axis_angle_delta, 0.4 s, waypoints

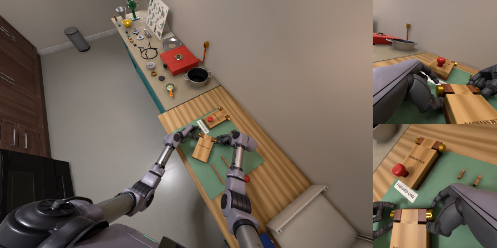R 543 -67 901, -35 75 -56, 74 -14 -65, 23, tips 14 20 124, 23 73 125, 5 44 68, -12 41 60, -27 38 55. L 543 67 901, 21 -75 -62, -98 -14 -16, 21, tips 15 -21 124, 23 -71 125, 5 -43 68, -11 -40 60, -27 -39 54. Base. Camera 217 24 1720, 40 17 -90, 38 -92 0

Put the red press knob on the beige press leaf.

right position: 0.3 -0.1 0.2; gripper: 2.3; thumb: 0.0 0.0 0.0; index: 0.0 0.1 0.0; middle: 0.0 0.0 0.6; ring: 0.0 -0.1 0.5; little: 0.0 0.0 0.4
left position: -0.1 0.2 0.2; gripper: 2.5; thumb: 0.0 0.3 0.1; index: 0.0 -0.2 0.0; middle: 0.0 -0.1 0.5; ring: 0.0 0.1 0.5; little: 0.0 0.1 0.5
base: 0.0 0.0 0.0
